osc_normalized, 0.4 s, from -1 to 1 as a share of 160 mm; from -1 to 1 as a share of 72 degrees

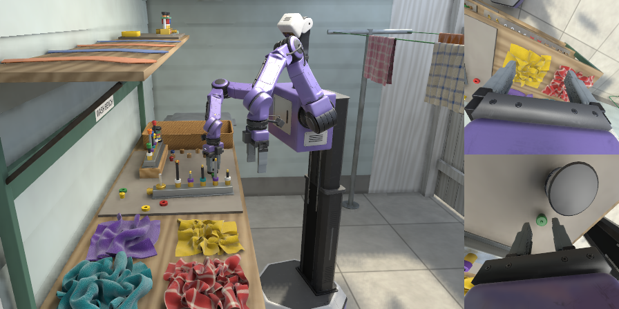R 416 -135 66, 0 0 -100, -88 -48 0, 40. L 405 426 291, 0 0 -100, 0 100 0, 94. Base. Camera 823 1552 749, -27 -90 -33, -96 28 0

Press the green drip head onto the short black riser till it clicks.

[0.000, -0.001, -0.174, 0.000, 0.000, 0.000, 0.15, 0.000, 0.000, 0.000, 0.000, 0.000, 0.000, -1.00, 0.000, 0.000, 0.000]
